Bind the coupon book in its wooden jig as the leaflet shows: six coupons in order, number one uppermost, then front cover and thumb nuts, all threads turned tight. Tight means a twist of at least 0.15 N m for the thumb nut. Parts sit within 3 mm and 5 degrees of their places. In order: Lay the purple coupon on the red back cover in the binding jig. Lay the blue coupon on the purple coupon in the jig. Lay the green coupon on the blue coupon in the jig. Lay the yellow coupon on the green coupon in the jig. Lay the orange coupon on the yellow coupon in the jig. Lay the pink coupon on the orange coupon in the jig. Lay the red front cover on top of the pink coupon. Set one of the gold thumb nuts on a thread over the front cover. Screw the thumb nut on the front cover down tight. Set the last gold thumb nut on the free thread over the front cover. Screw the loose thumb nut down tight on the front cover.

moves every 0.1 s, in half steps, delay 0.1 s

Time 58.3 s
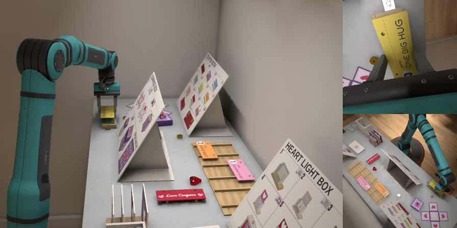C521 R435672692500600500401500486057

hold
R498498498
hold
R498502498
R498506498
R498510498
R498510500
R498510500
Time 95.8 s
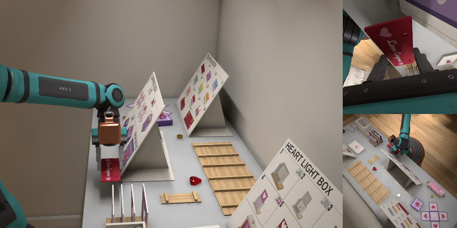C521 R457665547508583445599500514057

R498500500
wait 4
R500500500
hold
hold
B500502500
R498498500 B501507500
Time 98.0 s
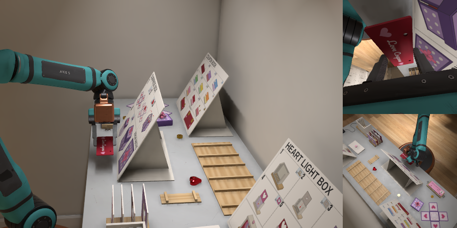C521 R446665595508583445599500514057

B511576500
B511576500
B511576501
B511575501
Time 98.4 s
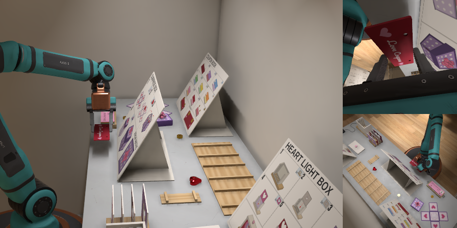C521 R438665625508583445599500514057

B511572500
B510569500
B509565500
B509561500
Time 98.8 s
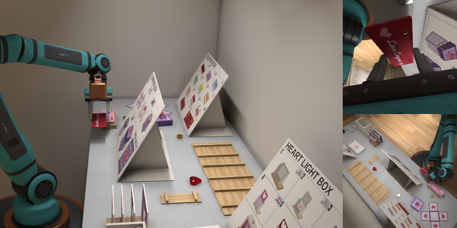C521 R431665654508583445599500514057

B508555500
B507549500
B506542500
B505535500
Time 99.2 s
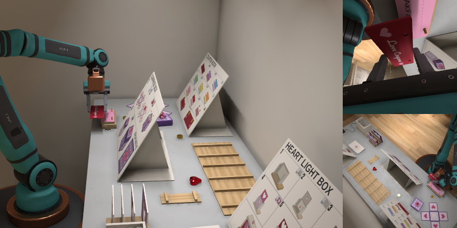C521 R426665677508583445599500514057

B504528500
B503521500
B502512500
hold
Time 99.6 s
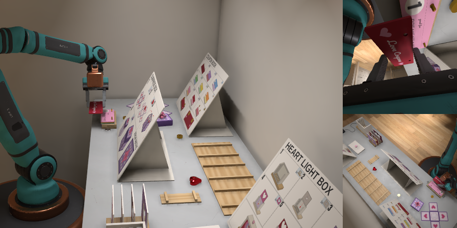C521 R423665689508583445599500514057

hold
hold
hold
R518500501
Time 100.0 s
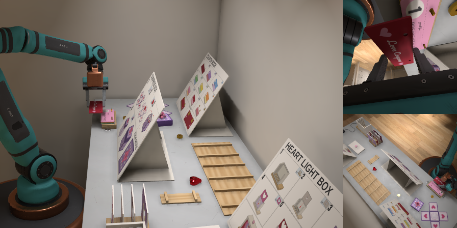C521 R423665690508583445599500514057

R538502501
R560508505
R568516506
R554524504
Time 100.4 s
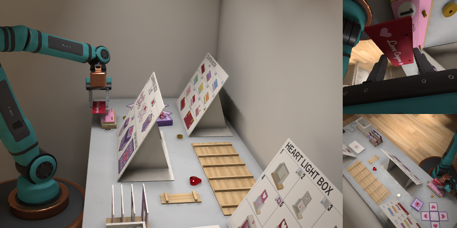C521 R428666690507583445599500514057

R534528503
R514522500
hold
hold
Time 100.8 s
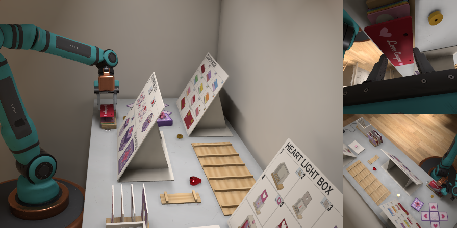C521 R435670691508583445599500514057

hold
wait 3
R498502500
R498506500
R498508500
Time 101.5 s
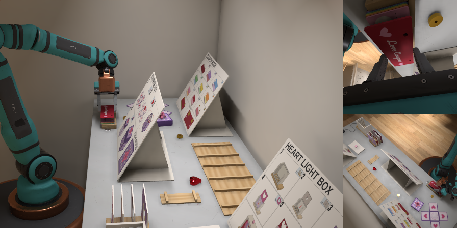C521 R435671691508583445599500514057

R498510500
R498510500
R498512500
R498510500
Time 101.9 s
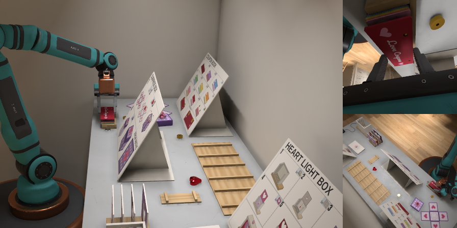C521 R435673691508583445599500514057

hold
R498502498500500500515
hold
hold
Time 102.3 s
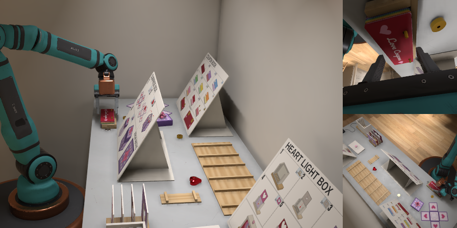C521 R435674691508583445599500514072

hold
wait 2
R500476500500496500497
R504456503502492500494
R510450503504480501500
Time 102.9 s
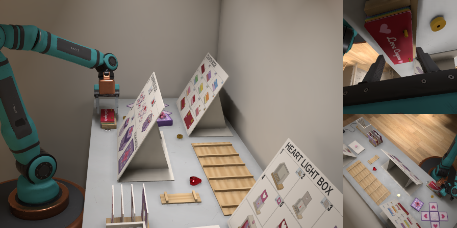C521 R435673691508583445599500515066

R515460506506468501497
R519476508508458501500
R521486509508454502500
R522492511510452503500
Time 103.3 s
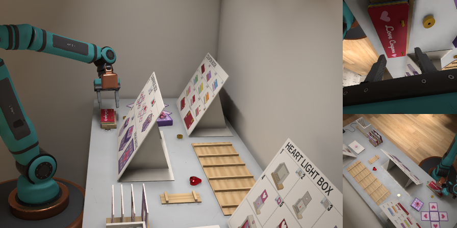C521 R438667692516585450595500532063

R522494510509452503496
R522496510509452504500
R519498510509452505500
R520498510507452504500
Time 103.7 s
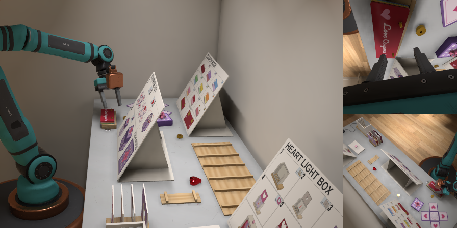C521 R441666693526588460583501556059

R519498511506452505495
R519498511506452505500
R519498509507452507500
R518496511507452507500
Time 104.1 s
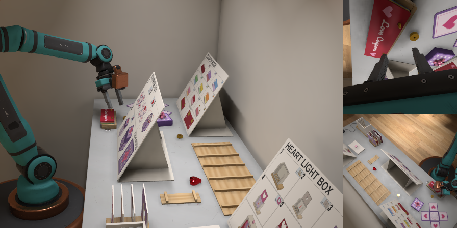C521 R445666695532590471565501576054

R517496512506452508496
R518496512506452508500
R516498511504452507500
R516498510504452507500
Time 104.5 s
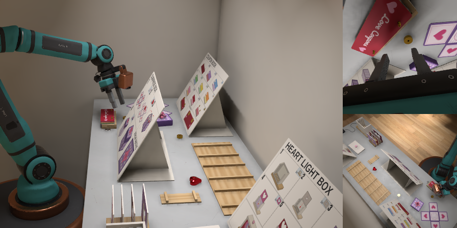C521 R448666697534593483543501590050

R516498511503452507496
R516498509503452509500
R515498510503452510500
R514498509502454510500
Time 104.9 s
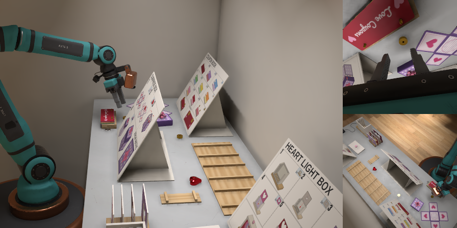C521 R451666699532594494517501599046

R513496508501456508497
R511496507500464506500
R508496504500472504500
R504498502
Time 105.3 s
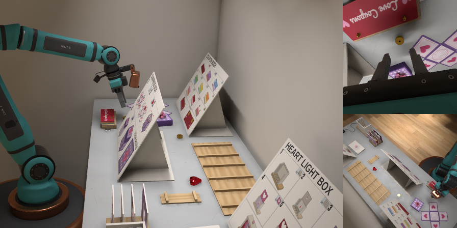C521 R453666700529596501494501600043

hold
hold
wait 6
R502520500
R504544500
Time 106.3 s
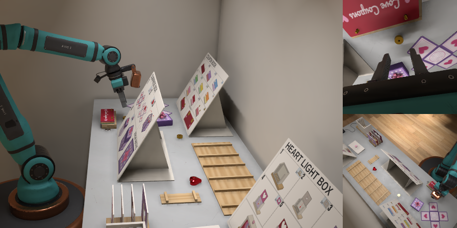C521 R453666701528596503489500599043

R506568501
R506578501502500500500
R504570500
R500554500
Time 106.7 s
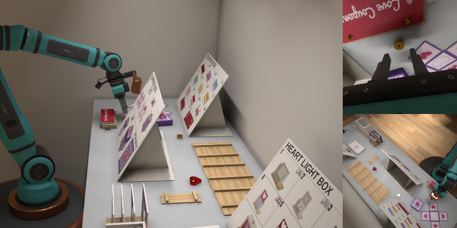C521 R454675701528596503489500599043

R498530500
R498512500
hold
hold
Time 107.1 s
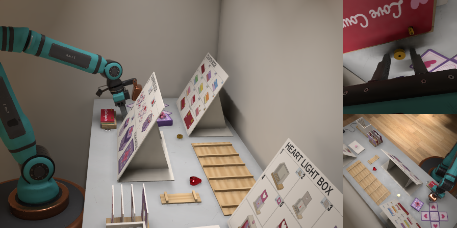C521 R455682701527596503489500599043

R498498500500500500469
hold
hold
hold
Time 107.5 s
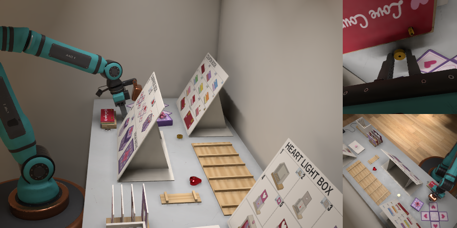C521 R455682701527596503489500599024

R498496498
R500484498
R498468500
R490446501
R475428503
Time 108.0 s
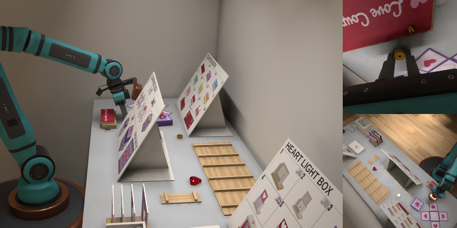C521 R455680701527596503489500599023

R449422506
R424430511
R408450514
R408474514
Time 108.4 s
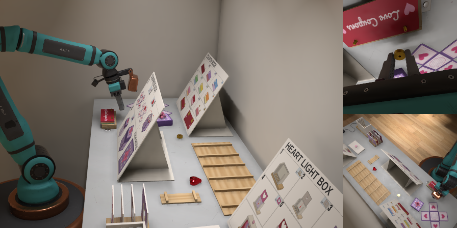C521 R449669702528596503489500599023

R428500510
R453516507
R475518503
hold
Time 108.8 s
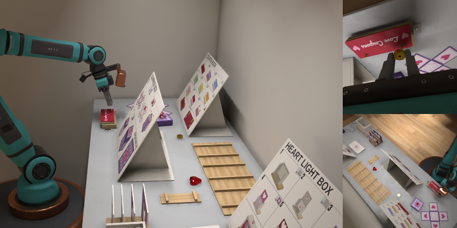C521 R436667703528596503489500599023

hold
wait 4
R500498502
hold
hold
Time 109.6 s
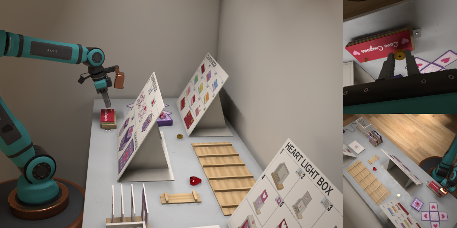C521 R435669704527596503489500599023

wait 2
R502498500
R506500503
R510500503
R511502505
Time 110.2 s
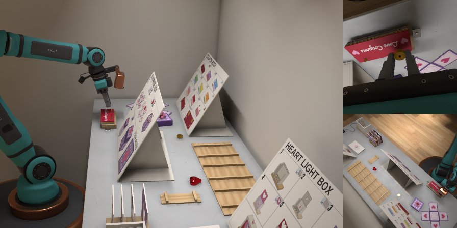C521 R435669704527596503489500599023

R511502505
R511504505498500498500
R511504505
R509506505
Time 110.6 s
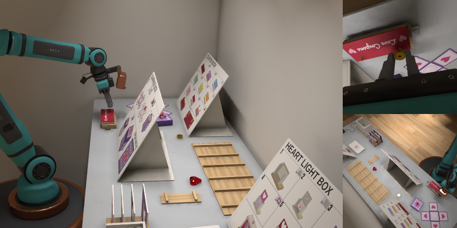C521 R437669705528596503489500599023

R506508503
R504510502
R500512500
R500512500
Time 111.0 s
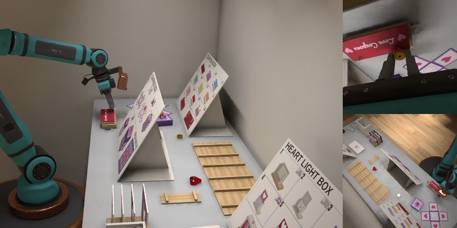C521 R439671706528596503489501599023

R498510500
R498498500
hold
hold
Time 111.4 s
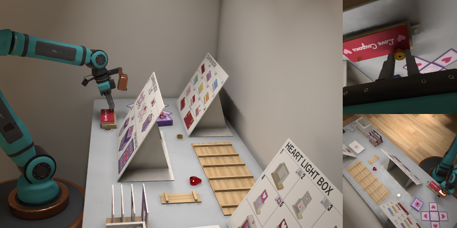C521 R439671706529596503489500599023

hold
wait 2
R494490499
R488482499
R480480498
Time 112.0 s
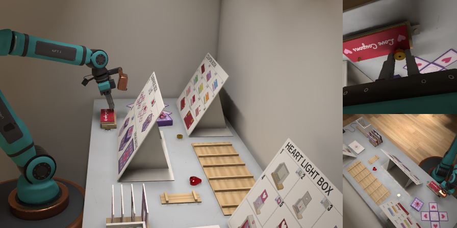C521 R438671706528596503489501599023

R476484497
hold
R488496499
hold
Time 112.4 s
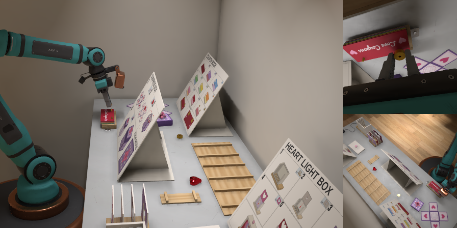C521 R435669705528596503489501599023

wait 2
R500498500
R504498500
R508500501
R510502501500500498500
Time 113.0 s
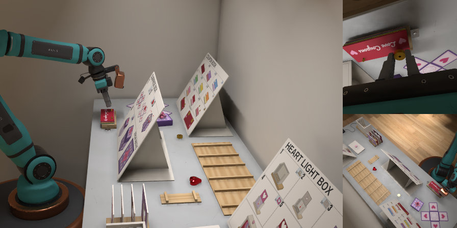C521 R435669705528596503489501599023

R512502501
R512504501
R512504499502500498500
R510506499
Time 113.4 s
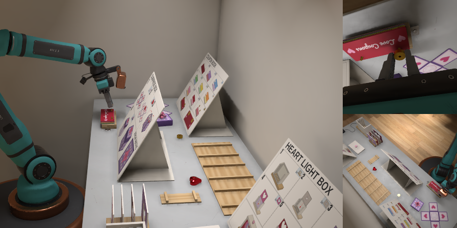C521 R437669706529596503489501599023

R506506499
R504508500
R500510500
R500512500
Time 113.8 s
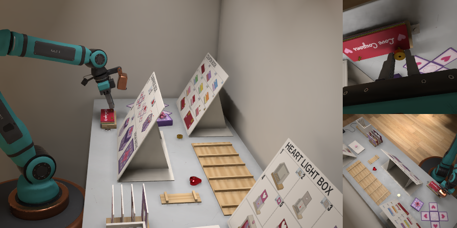C521 R439671705529595504489500599023

R498512500
hold
R500506500500500500510
hold
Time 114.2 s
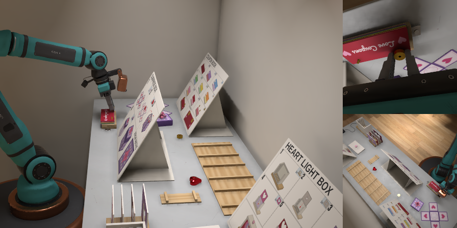C521 R439673705529596504489500599023

hold
hold
R498498500
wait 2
R498498500499500510500
R498500500498500522500
R498500500496500532500
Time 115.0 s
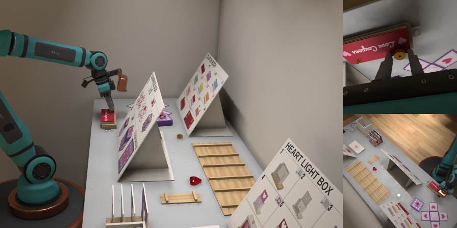C521 R439673705529596504489500599033

R498502500496500536500
R498500500496500536500
R496502500494492534500
R498500500493454523500
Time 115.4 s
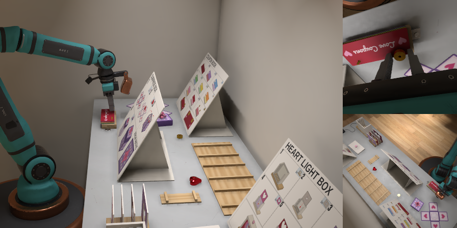C521 R438673705511599502489500599033

R496500500494410513500
R498498500497374506500
R498498499499358502500
R498498499500352500500
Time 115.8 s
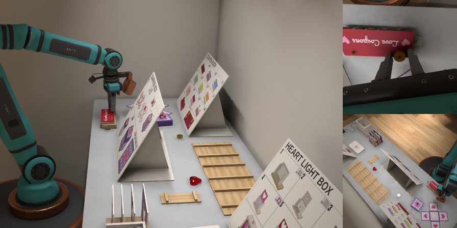C521 R438674706500600500453500588033

R498498499500352500500
R499498498500352500500
R499498498500352500500
R500498500500352500500
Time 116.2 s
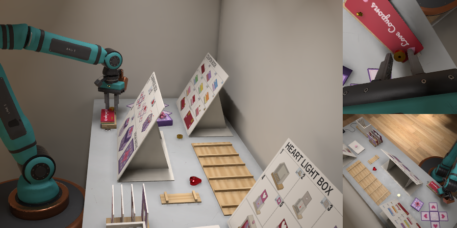C521 R438673706500600500403500526033

R498498500500360500500
R498498500500398500500
R498498499500442500500
hold
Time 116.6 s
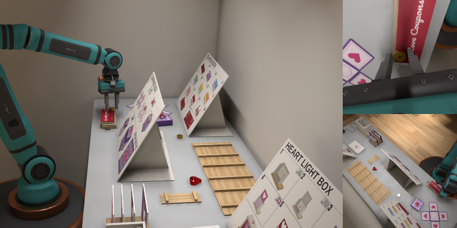C521 R438673706500600500413500451033

R498498499500494500479
hold
hold
hold
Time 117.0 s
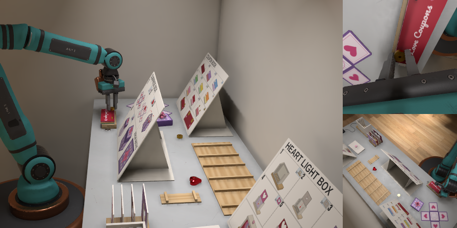C521 R438673705500600500418500443022

R498498499500508500500
R498498499500546500500
R498498499500590500500
R498498499500626500500
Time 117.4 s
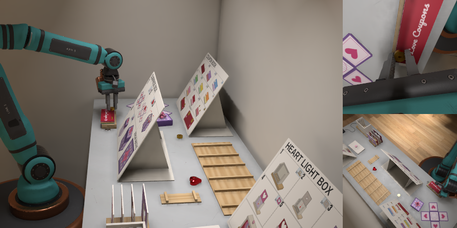C521 R438673705500600500412500453022

R498498499500642500500
R498498500500646500500
R498498500500648498500
R498498500500648498500
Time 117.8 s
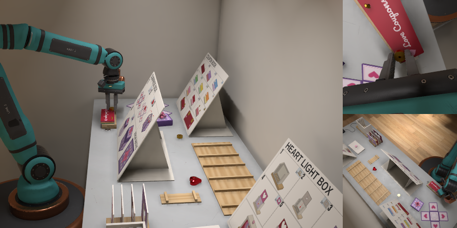C521 R438674705500600500404500528022

R497498499499648498500
R499498498500648500500
R499498499500648500500
R498498499500648500500
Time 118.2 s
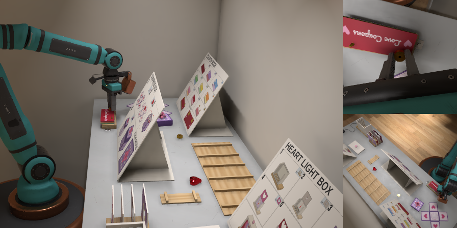C521 R438674705500600500455500589022

R498498499500648500500
R498498500500648500500
R498498500500648500500
R498498501500648500500
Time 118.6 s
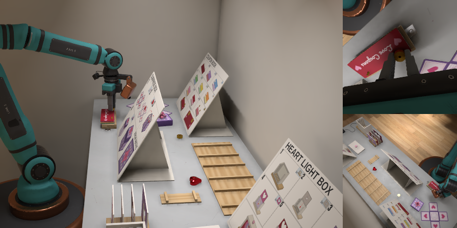C521 R438674705500600500535500594022

R498498501500650500500
R498498501500650500500
R498500499500648500500
R498500499500648500500
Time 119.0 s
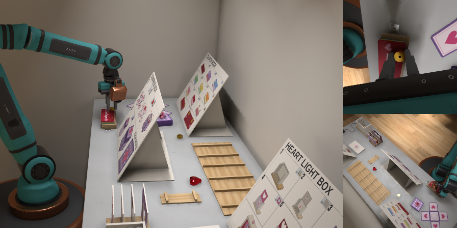C521 R438674705500600500593500537022

R498500499500648500500
R498500500500648500500
R498500500500640500500
R498500501500602500500
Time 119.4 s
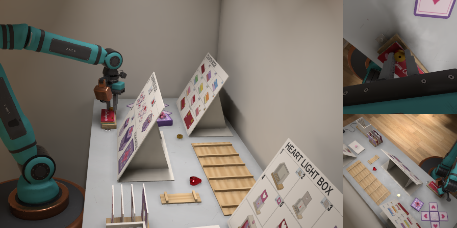C521 R438674705500600500590500457022

R499500498500558500500
hold
R499498499
hold
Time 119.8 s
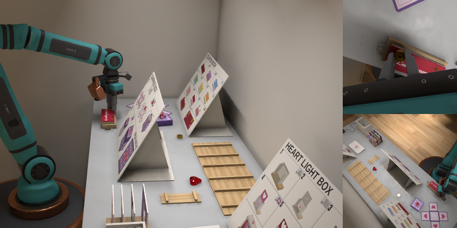C521 R438674705500600500570500429022

hold
R499498499500500500511
hold
hold
hold
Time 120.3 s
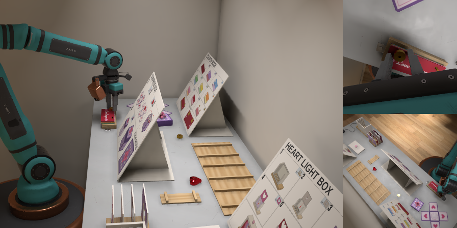C521 R438674705500600500570500429033

R499498501500474500500
R499498501500432500500
R497498500500388500500
R499498498500364500500
R499498498500354500500
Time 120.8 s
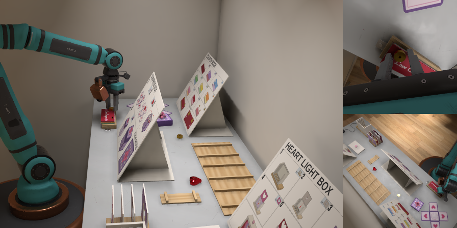C521 R438674706500600500587500451033

R497498499499354498500
R498498500500352498500
R498498500500352498500
R498498499500352500500
